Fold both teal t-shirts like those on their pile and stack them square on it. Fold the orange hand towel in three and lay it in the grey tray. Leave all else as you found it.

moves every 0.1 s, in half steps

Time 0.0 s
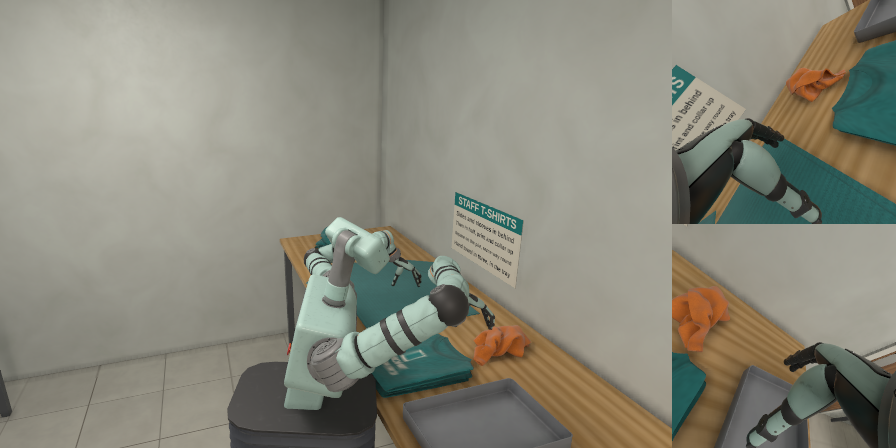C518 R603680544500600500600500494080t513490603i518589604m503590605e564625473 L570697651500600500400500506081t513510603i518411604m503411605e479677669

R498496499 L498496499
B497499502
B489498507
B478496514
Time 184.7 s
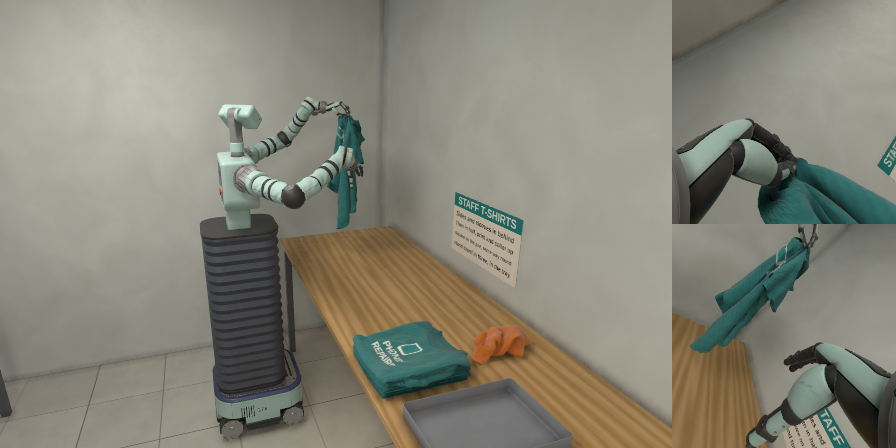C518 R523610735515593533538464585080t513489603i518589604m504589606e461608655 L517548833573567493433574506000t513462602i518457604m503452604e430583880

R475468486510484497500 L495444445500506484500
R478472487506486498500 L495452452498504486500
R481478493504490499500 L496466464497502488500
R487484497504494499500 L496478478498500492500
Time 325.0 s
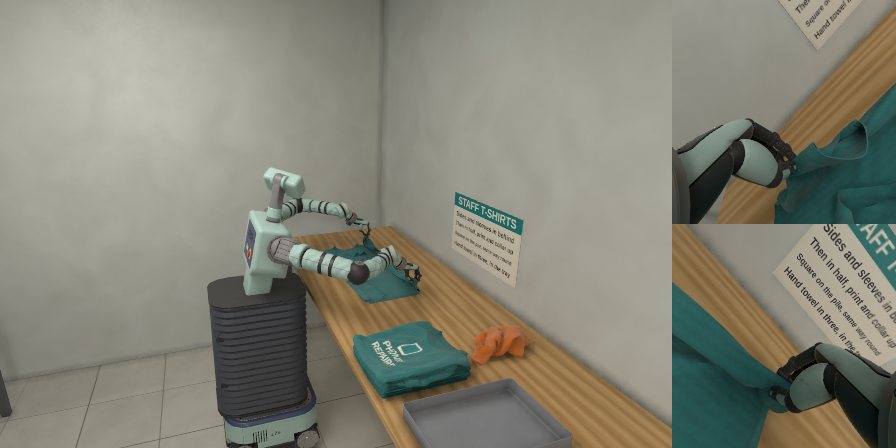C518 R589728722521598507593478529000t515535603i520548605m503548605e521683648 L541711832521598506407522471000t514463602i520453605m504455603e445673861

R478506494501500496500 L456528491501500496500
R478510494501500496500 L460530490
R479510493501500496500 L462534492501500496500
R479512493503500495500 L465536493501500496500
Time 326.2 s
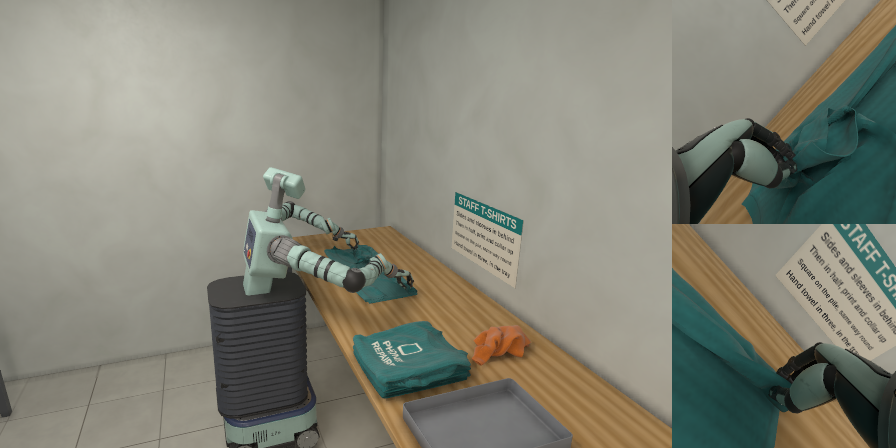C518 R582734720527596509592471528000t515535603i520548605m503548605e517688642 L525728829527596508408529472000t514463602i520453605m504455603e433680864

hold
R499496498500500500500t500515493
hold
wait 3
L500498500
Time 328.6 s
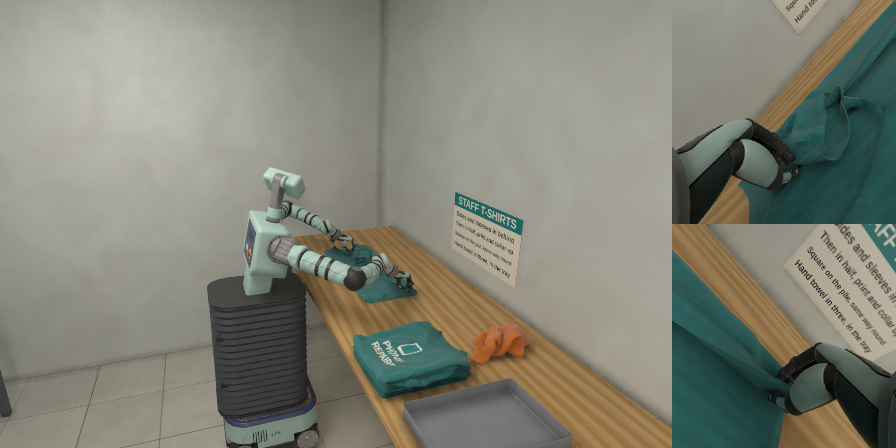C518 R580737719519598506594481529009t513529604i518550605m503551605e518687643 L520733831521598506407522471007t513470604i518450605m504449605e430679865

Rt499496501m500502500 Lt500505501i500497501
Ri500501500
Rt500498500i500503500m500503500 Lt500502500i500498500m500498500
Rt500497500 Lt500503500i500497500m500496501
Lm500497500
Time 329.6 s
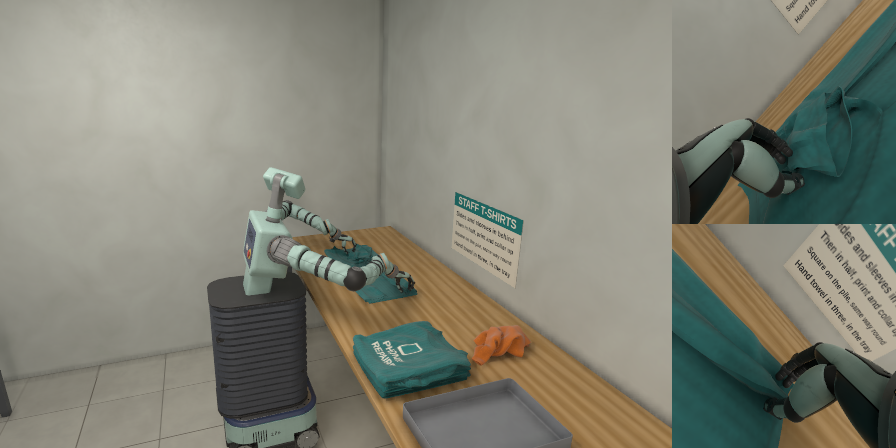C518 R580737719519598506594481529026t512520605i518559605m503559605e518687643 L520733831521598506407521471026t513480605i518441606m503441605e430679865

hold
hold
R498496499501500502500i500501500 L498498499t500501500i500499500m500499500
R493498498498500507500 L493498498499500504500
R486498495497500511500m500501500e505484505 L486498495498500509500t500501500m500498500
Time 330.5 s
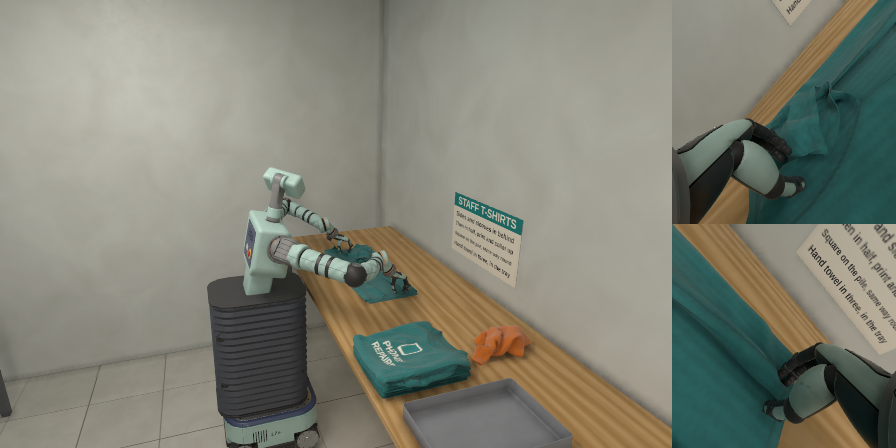C518 R572737717503600501596497529029t512519605i518561605m503561605e518682641 L512732829510599503405510471031t513482605i518439606m503438605e427675866

R453498486498500507500 L495460489498500509500
R456496485 L511450489500500506500t500497500i500503500m500503500
R461494488 L526458489499500504500t500496499i500504499m500501500
R470492490t501499500 L539472491499500504500t501491498i500507498m500502499e543498492
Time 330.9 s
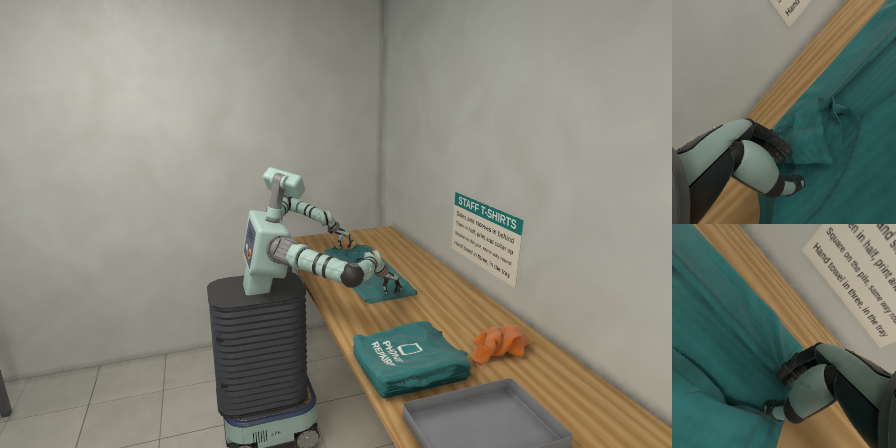C518 R562737714500600500596500529029t512519605i518561605m503561605e515681637 L514723826504600501405505471026t513480605i518442606m503441605e431671865

R479490493 L548484495499500504500t500498500i500502500m500501500
R488486495i500501500 L555492497499500502500t500495499i500504499m500502499
R491484498t500499500 L554496502t499502501i500499501m500501501
R493484498m500501500 L553498504500500500500t500499500i500501500m500501500
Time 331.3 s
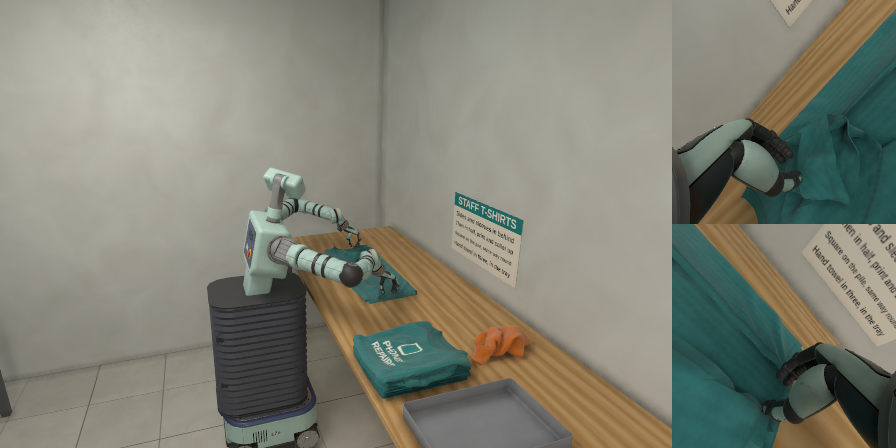C518 R560735713500600500596500529031t513518605i518561605m503561605e514679635 L526722826501600500404501470018t513475604i518446605m504443605e441673862

R493484498 L553498504t501493498i500504499m500502499
R495486497 L551496505500500500500t500501500i500501500m500501500
R498490499 L530498502t500495499i500503499m500502500
R498494499 L508498500t499504501i500497501m500500501
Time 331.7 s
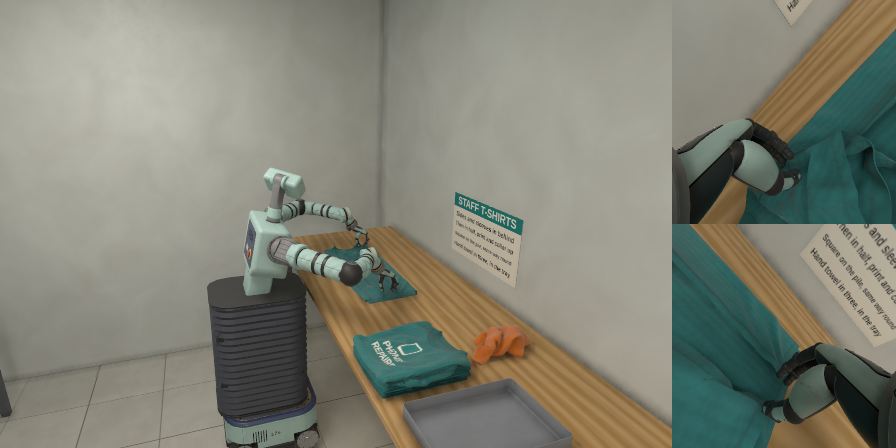C518 R559733712500600500596500529032t513517605i518562605m503562605e514678634 L536722827500600500404500471015t513473603i518448605m504444605e449676859

Lm500501500
Lt500504501
R498496501t500499500 L502496501m500499500
R496490499 L524498504t501497500i500503500m500501500
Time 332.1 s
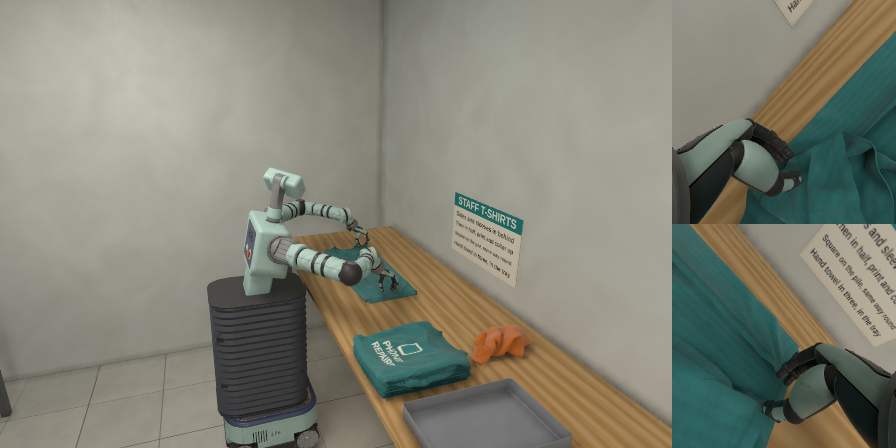C518 R559732712500600500596500529032t513517605i518562605m503562605e514678634 L537722827501600500404501471019t513476604i518445605m504444605e449676859

R495484497i500501500m500501500 L545498504t500499500i500502500m500502500
R493482496 L551500505t500497500m500501500
R490480494t500499500 L552504506t500492498i500505498m500503499
R490478492 L550514507t500500501i500501500m500501500
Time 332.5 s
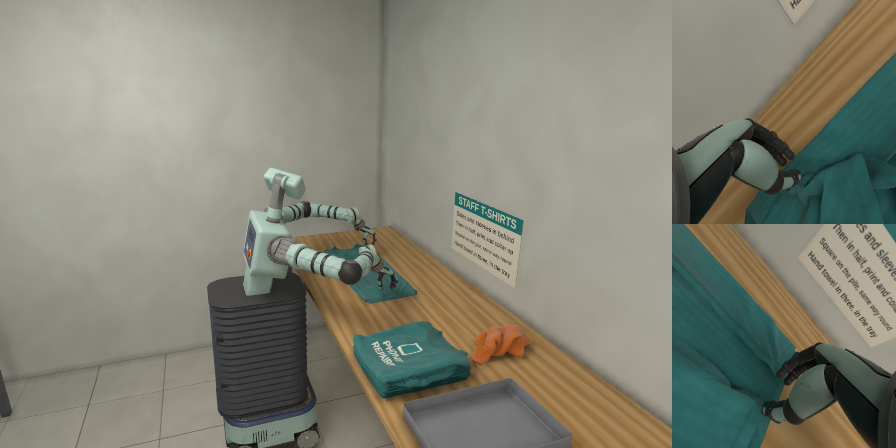C518 R557729711500600500596500529033t513516605i518562605m503563605e513675633 L548723829500600500404500470013t513473604i518448605m504446605e457678854

R490476492t500499500i500501500m500501500 L543524505t500496499i500503499m500502500
R489474491t500499500 L530536502t500502501i500499501
R489472489t500498500i500502500m500502500 L514544498t500497499i500501500
R488472487 L490540492t501491497i500505498m500502499
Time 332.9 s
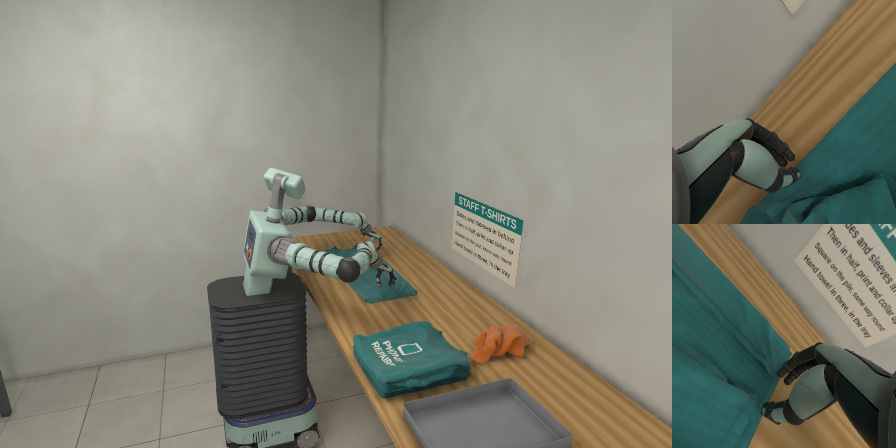C518 R556724709500600500596500529035t513515605i518563605m503564605e511672631 L555731829500600500404500471010t513471604i518449605m504448605e463683850

R490474486 L470532488t500499500i500501500m499500500
R490480488 L455516486t500496499i500503500m500502500
R491486490 L446502486t501493498i499504499m500503499
R495490491 L444496484t499505502i500497501m500501501
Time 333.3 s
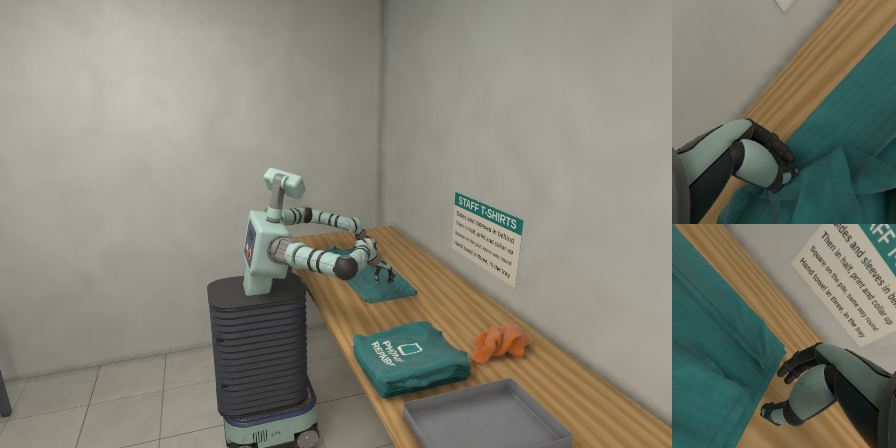C518 R554720707500600500596500529038t512514605i518564605m503565605e509669628 L547735826501600500404501470001t513465602i518453604m503450604e457685854

R496492493 L443496483t499507502i500496501
R494492493 L445496482e473488516
R493492491t500499500i500501500 L444496484
R493492491 L444496484
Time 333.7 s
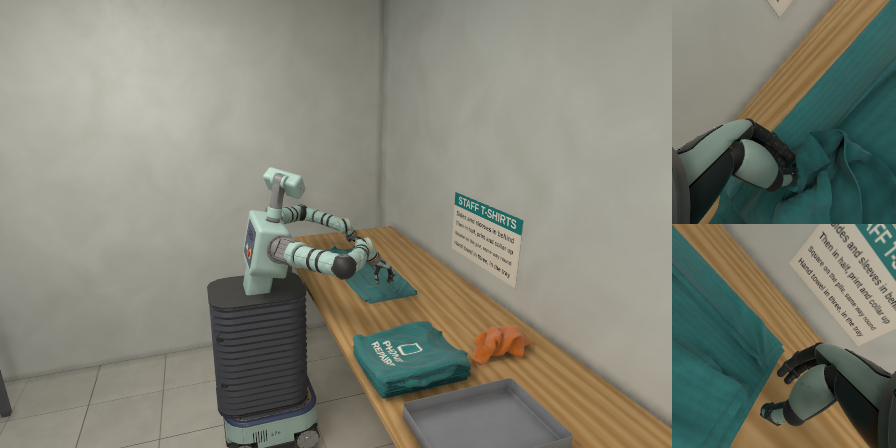C518 R553719705500600500596500529038t512514605i518565605m503565605e507667627 L535735823501600501404502471009t512471604i518450605m503449606e450683858

R493494491m500501500 L444498484
R496494493 L444498484
R496494493 L444498484
R494494493 L444500484
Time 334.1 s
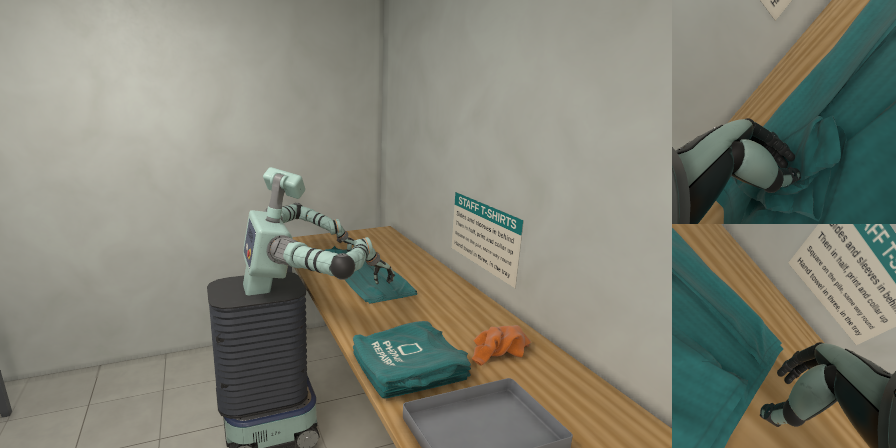C518 R552718703500600500596500530039t512514605i518565605m503566605e506666625 L522735819501600500404501470010t512471604i518450605m503449606e443682861

R493492491t500499500i500501500 L444496484t500502500i500498500m500498499
R491492490 L451486487
R491494490m501501500 L459472488t500503500i500498500m501498499
R493496491 L470458490t500504500i500497500m501496500
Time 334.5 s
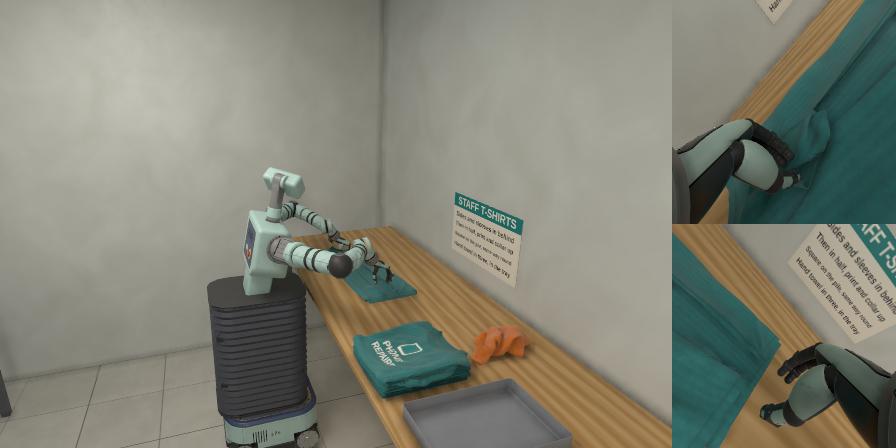C518 R551717701500600500596500529040t512513605i518566605m503566605e504665624 L512732816501600500404501470013t512473604i518448605m503447605e437679863

R495496495t500499500m500501500 L481448491i500497500m500497500
R495496495 L490442492t501505500i500495500m500496500
R495496495 L494444493t501503500i500497500m500498500
R495496497 L495456497t500503500i500497500m500497500
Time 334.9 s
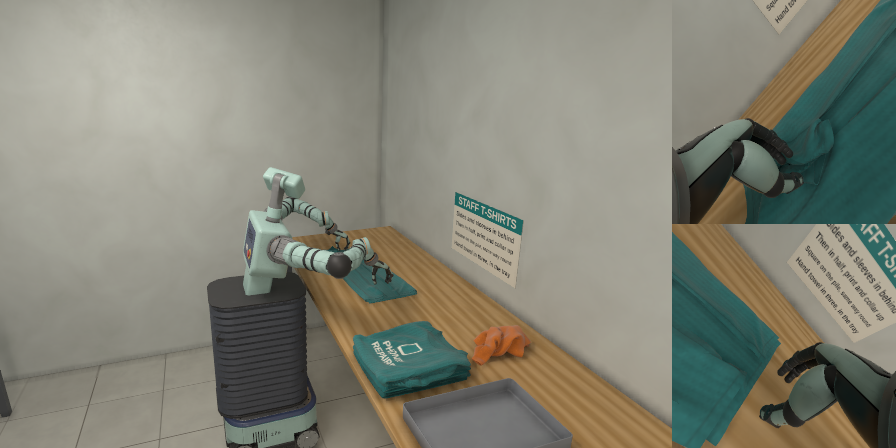C518 R550717700500600500596500529041t512512605i518566605m503567605e503664623 L509721814501600500404501470022t513478604i518443605m504443605e436672864

L498470499t500502500i500498500
L498484499
hold
hold
hold
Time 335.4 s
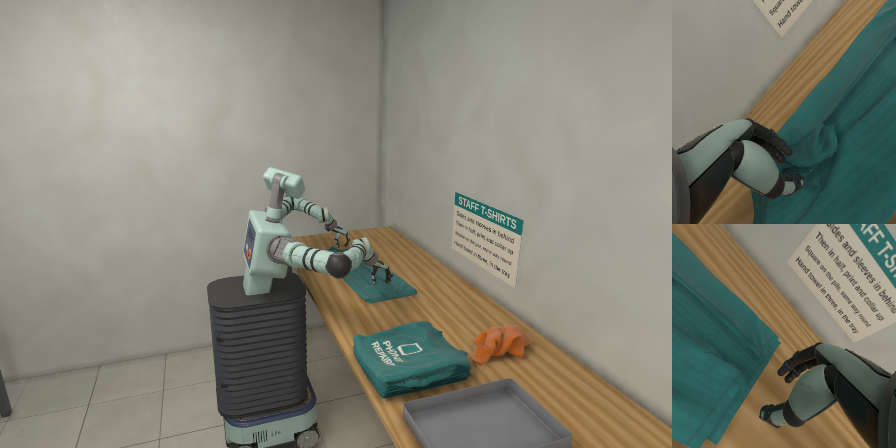C518 R550717700500600500596500529041t512512605i518566605m503567605e503664623 L509717814501600500404501470026t513480604i518441605m504441605e436669864

L498500507t500502500i500499500m500499500
L497506513501500496500t500503500i500497500m500497500
L497512519502500493500t500504500i500496500m500497500
L498518521502500493500i500497500
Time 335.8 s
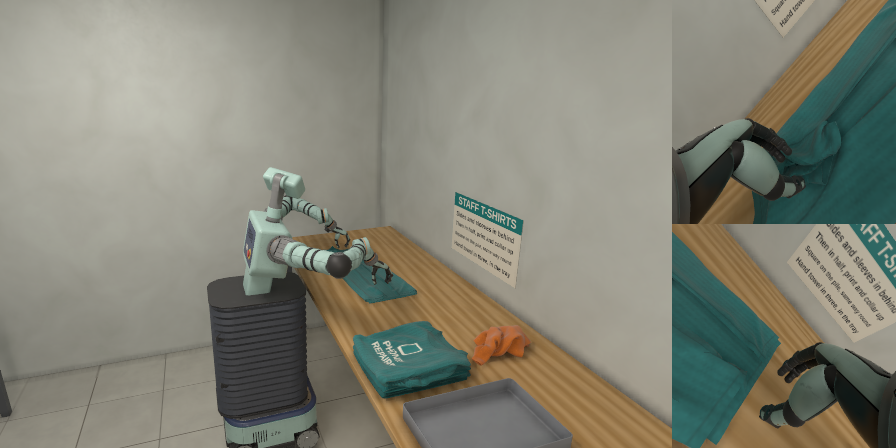C518 R550717700500600500596500529041t512512605i518566605m503567605e503664623 L509719817503600501404503471031t513482604i518439605m504439605e433670864

L498520521502500491500t500503500i500497500m500497500
L498522521504500491500
L498526517504500493500
L499528513502500493500
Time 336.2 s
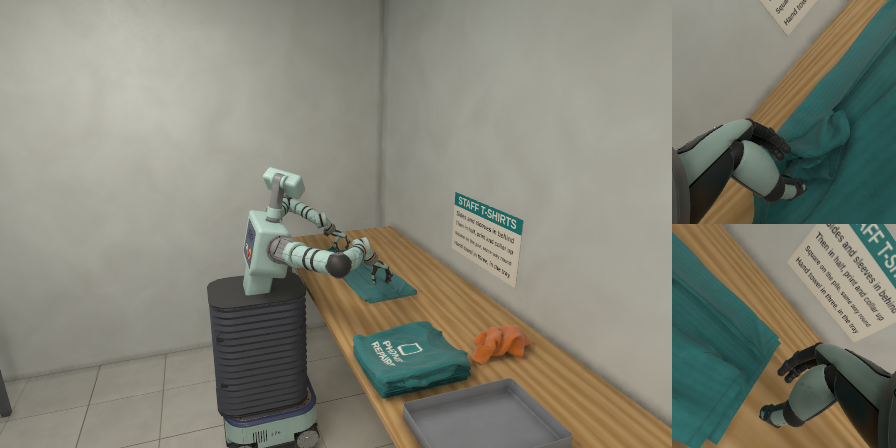C518 R550717700500600500596500529041t512512605i518566605m503567605e503664623 L509725821509600503405510471036t512485604i518436605m504436605e429673865

L499528511502500493500
L498530507501500496500
L497532503e502516499
L498530501499500498500e504516499
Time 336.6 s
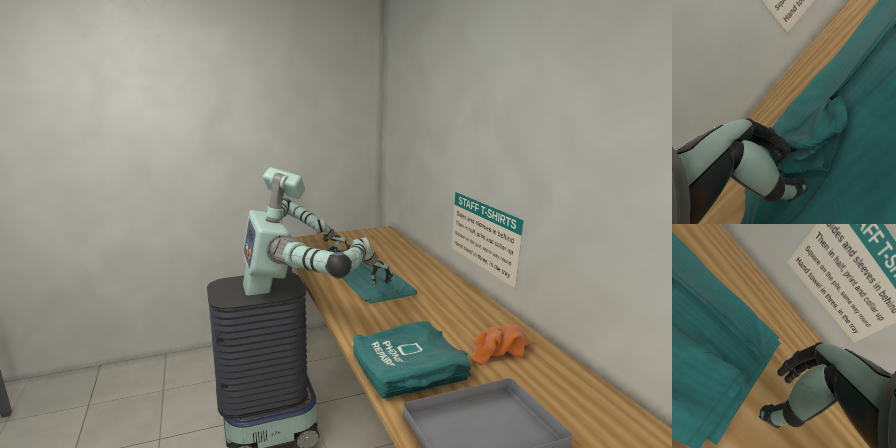C518 R550717700500600500596500529041t512512605i518566605m503567605e503664623 L509732823512599504405513471036t512485604i518436605m504436605e428676865

L500522500
L498512501
L498504499
hold
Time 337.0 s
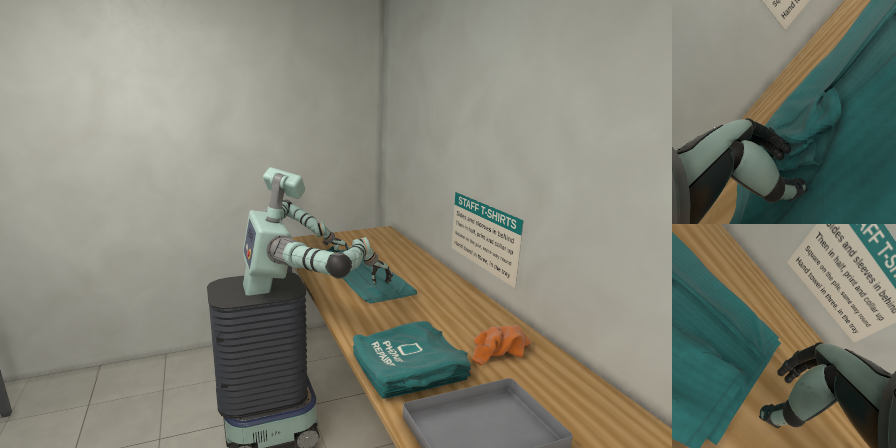C518 R550717700500600500596500529041t512512605i518566605m503567605e503664623 L509736823513599504405513471036t512485604i518436605m504436605e428678865

hold
Lt500498500i500502500m500502500
Lt501495500i500503500m500501500
Lt500498500i500502500m500502500
Lt500498500i500502500
Lt501491498i500506499m500503499
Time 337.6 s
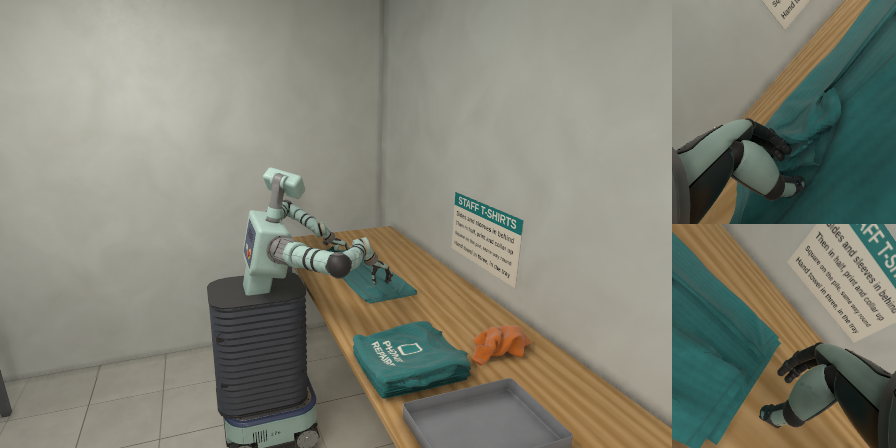C518 R550717700500600500596500529041t512512605i518566605m503567605e503664623 L509736823513599504405513471031t513482604i518438605m504438605e428678865

Lt500499500i500501500m500500501
Lt500494499i500504499m500502500
Lt499502501i500501501
Lt500499500i500501500m500501500
Lt501492498i500505499m500503499
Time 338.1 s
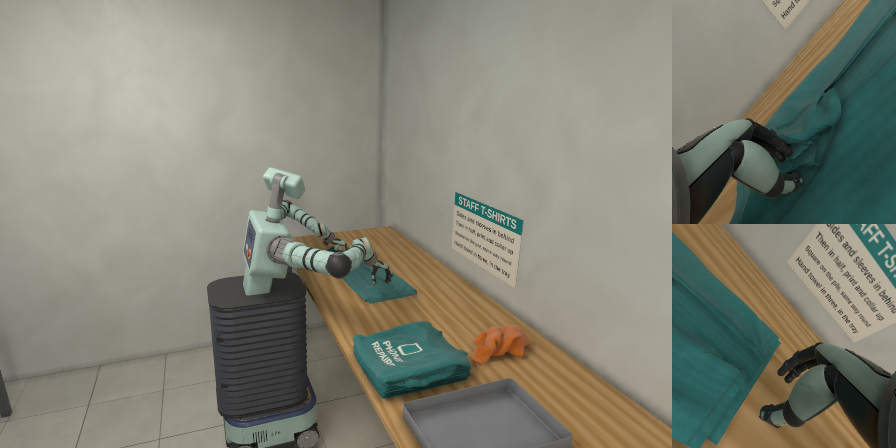C518 R550717700500600500596500529041t512512605i518566605m503567605e503664623 L509736823513599504405513471024t513478604i518442605m504440605e428678865

Lt500499500i500502500m500504500
Lt500499500i500502500m500501500
Lt499504502i500499501m500500501
Lt500499500i500501500m500501500
Lt500492498i500506498m500503499
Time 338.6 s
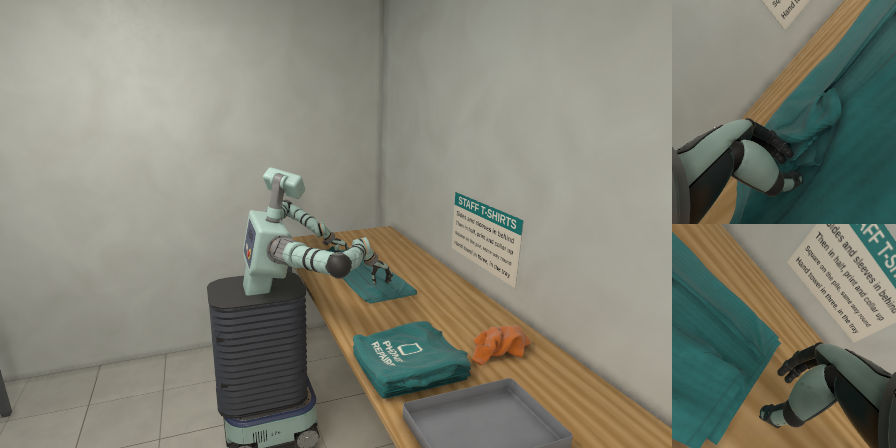C518 R550717700500600500596500529041t512512605i518566605m503567605e503664623 L509736823513599504405513471020t513476604i518444605m504442605e428678865

Lt500499500i500502500m500504500
Lt500496499i500503499m500501499
Lt500504501i500498501m500500501
Lt500501500i500499500
Lt500495499i500503499m500502500
Lt500500501i500501501m500504500
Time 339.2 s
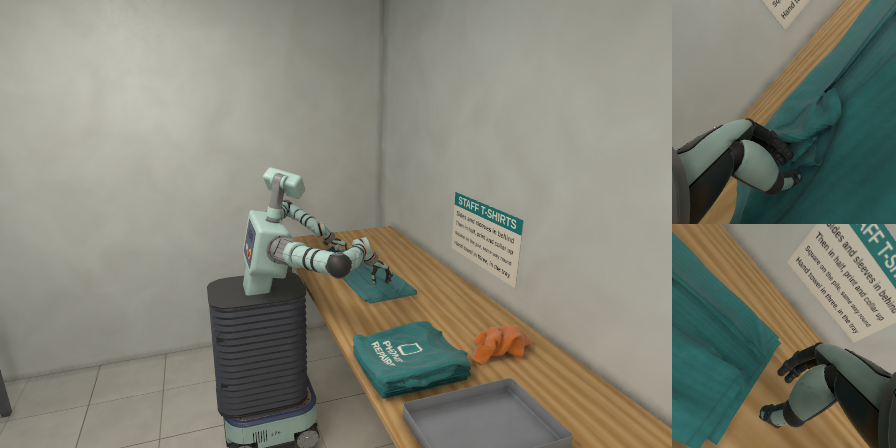C518 R550717700500600500596500529041t512512605i518566605m503567605e503664623 L509736823513599504405513471014t513473603i518447605m504445605e428678865

Lt500497499i500502499m500502499
Lt500503501i500499501m500501500
Lt500498500i500502500m500501500
Lt501491497i500506498m500503499
Lt500499500i500501500m500501500
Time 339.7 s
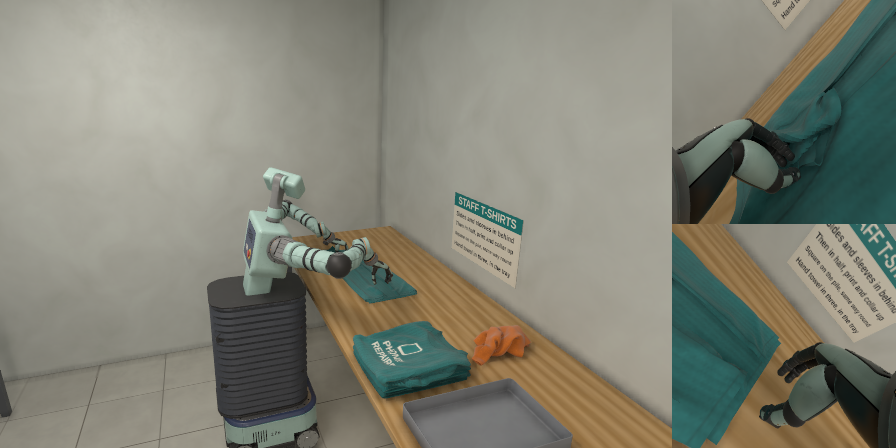C518 R550717700500600500596500529041t512512605i518566605m503567605e503664623 L509736823513599504405513471008t513469603i518450605m504448605e428678865

Lt500495499i500503499m500502500
Lt499506502i500496502m500498501
Lt500497499i500502499m500502499
Lt500504501i500499501m500501500
Lt500498500i500502500
Lt500503502i500499501
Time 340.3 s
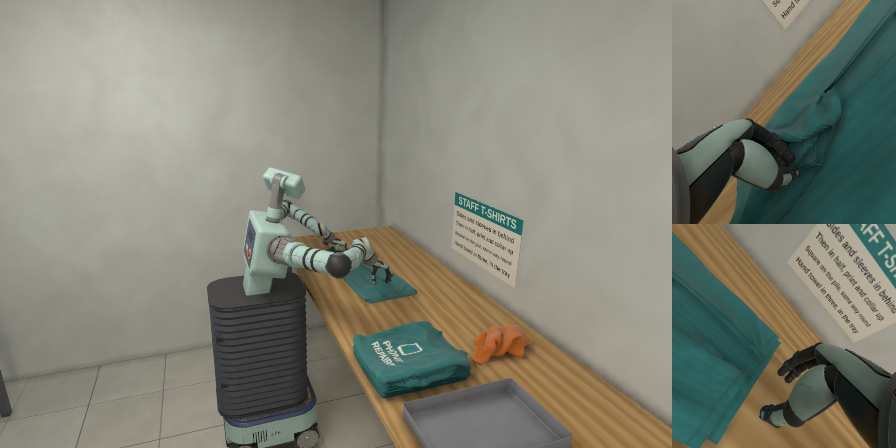C518 R550717700500600500596500529041t512512605i518566605m503567605e503664623 L509736823513599504405513471006t513469603i518451605m504450605e428678865

Lt500501500i500501500
Lt501492497i500506498m500503499
Lt500497500i500504500m500504500
hold
Lt499501502i500502501m500503501
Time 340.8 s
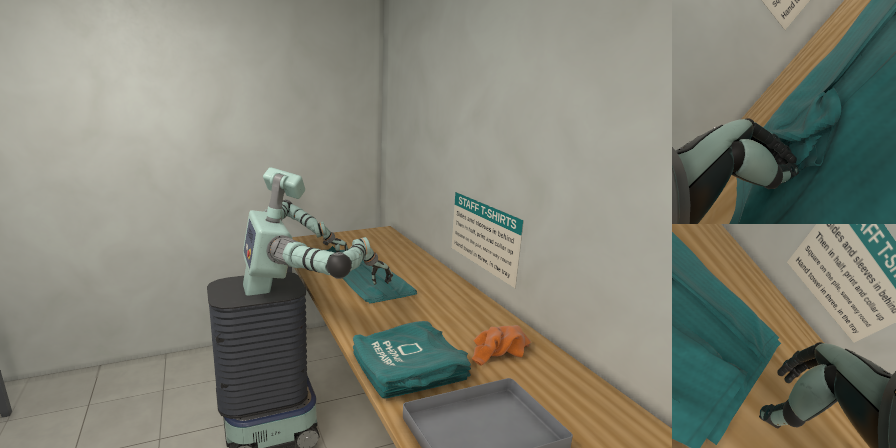C518 R550717700500600500596500529041t512512605i518566605m503567605e503664623 L509736823513599504405513471000t513466603i518455605m504452605e428678865

Lt500498501i500504500m500504500
Lt500496500i500505499m500505500
Lt500495500i500505499m500505500
Lt500494500i500505499m500505500
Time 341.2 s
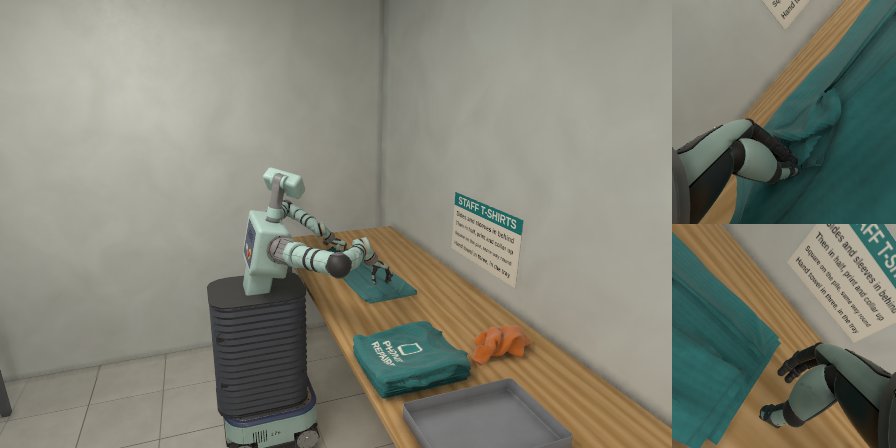C518 R550717700500600500596500529041t512512605i518566605m503567605e503664623 L509736823513599504405513471000t513465605i518457605m504457605e428678865

Lt500494499m500505500
Lt501489496i499506497m500503498
Lt502480493i498512495m500506497
Lt503475489i497516492m501508495
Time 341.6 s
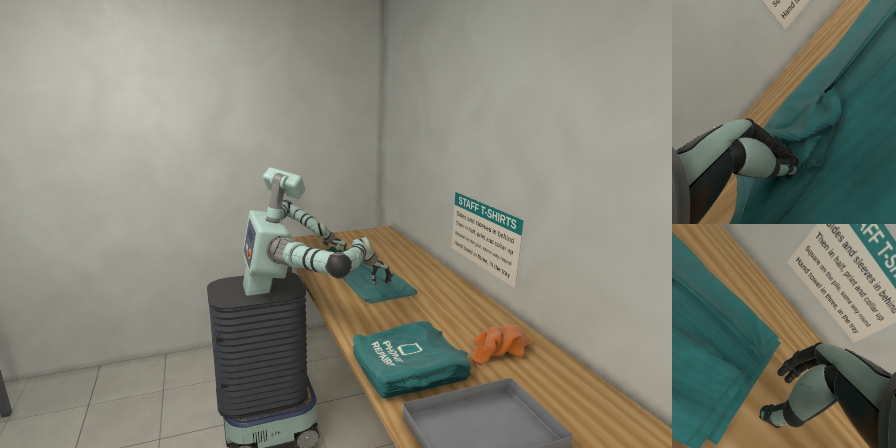C518 R550717700500600500596500529041t512512605i518566605m503567605e503664623 L509736823513599504405513471000t512463605i519458605m503460605e428678865

Li496515493
Lt503480491
Lm501508496
Li497513493
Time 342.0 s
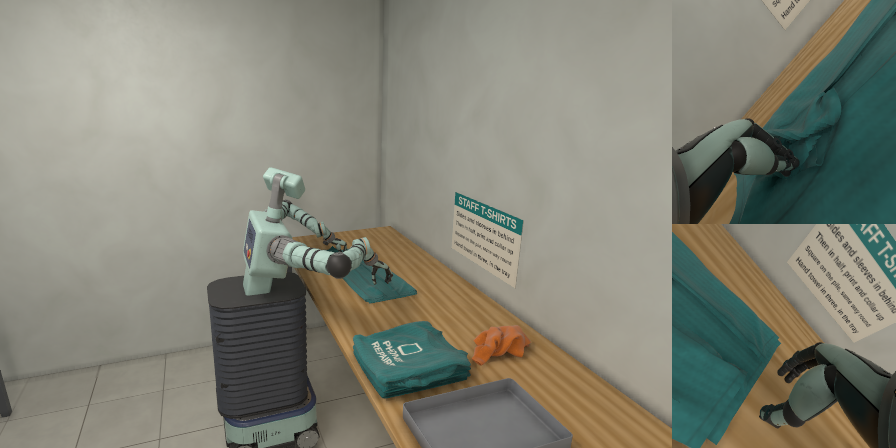C518 R550717700500600500596500529041t512512605i518566605m503567605e503664623 L509736823513599504405513471000t512458604i519461605m503461605e428678865

hold
hold
Li498514493
L498492501
L498484501502498499500
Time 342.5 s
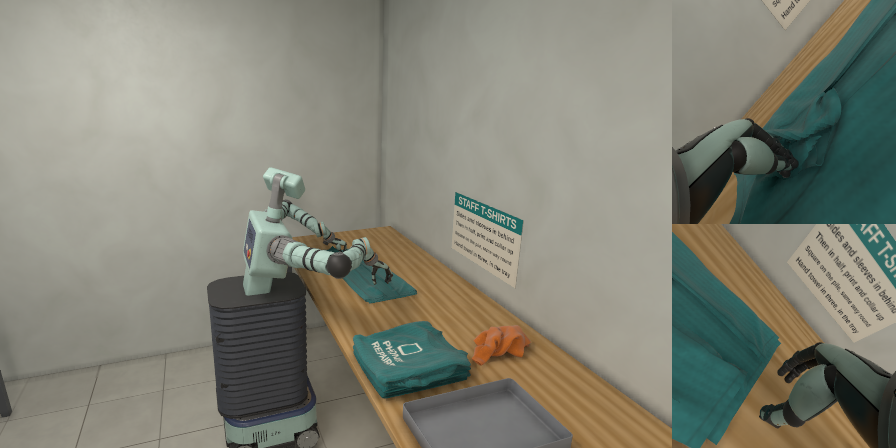C518 R550717700500600500596500529041t512512605i518566605m503567605e503664623 L509736823513599504405513471000t511457603i518461605m502461605e428678865

L498476501
L500466500i498514493
L502460501
L505460503
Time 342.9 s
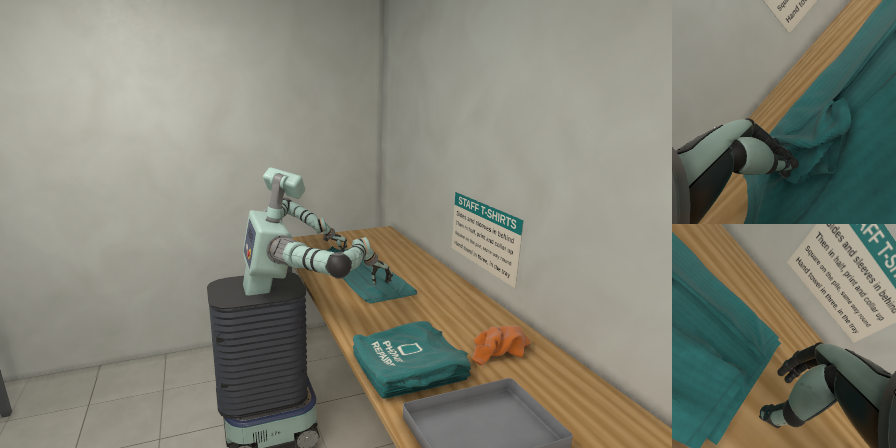C518 R550717700500600500596500529041t512512605i518566605m503567605e503664623 L510729824513599504406514470000t511457603i518461605m502461605e428675866

L508460506
L510462508t502506501i500498501m501497500
L512464507
L514464506t501506500
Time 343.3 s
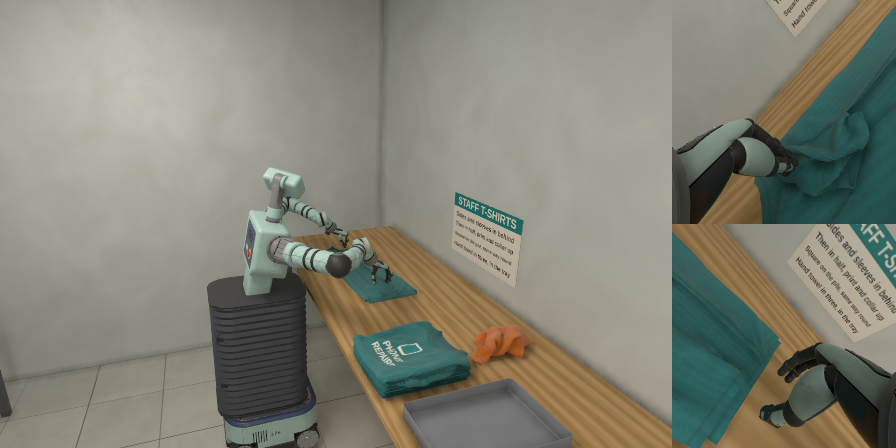C518 R550717700500600500596500529041t512512605i518566605m503567605e503664623 L512722825513599504406514470000t511459603i518459605m503460605e428671865

L517466510t500505500i501499500
L520468511t500503500i501500500
L517474508t500501500i501501500m500500501
L512480507t500501500
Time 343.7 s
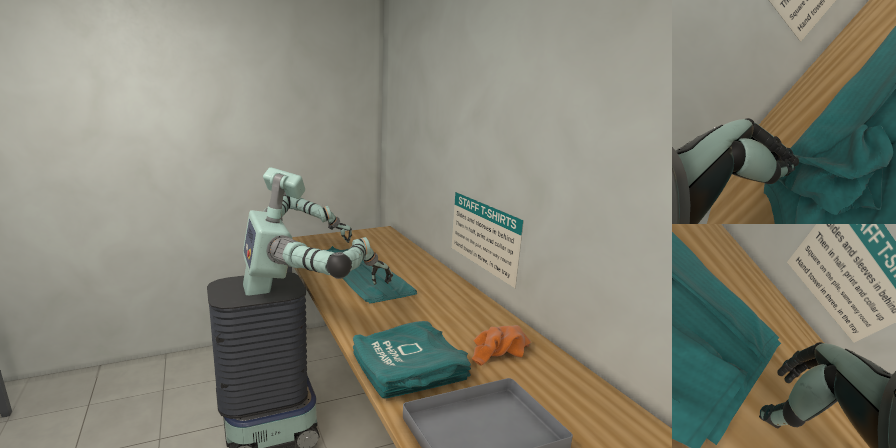C518 R550717700500600500596500529041t512512605i518566605m503567605e503664623 L516715827513599504406514470000t512459602i519459605m503460605e430669865

L505488505t499501500
Lt499503500i500499500m500498500
hold
Lt498502500i501498501
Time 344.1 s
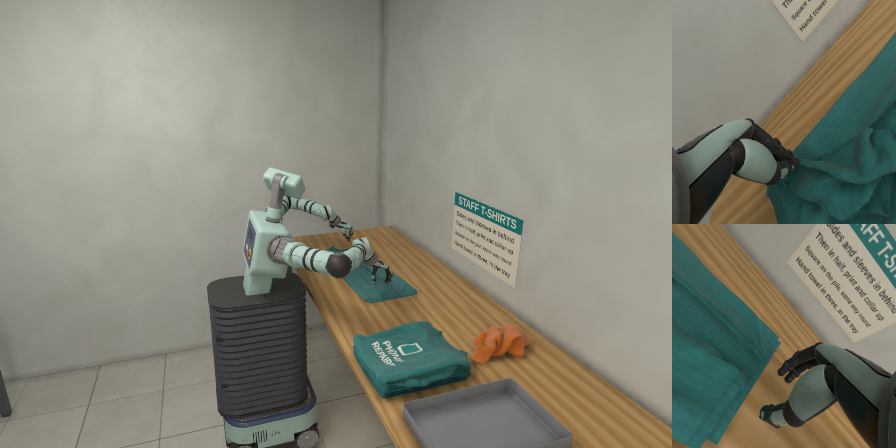C518 R550717700500600500596500529041t512512605i518566605m503567605e503664623 L517714828513599504406514470000t511460602i519460605m503460604e430668865

Lt498501500i501498501m499499501
L498500499t498502500m499498501
L495504497t498506500i501495501m499496501
L492510494499500502500t498511501i502492502m499492501
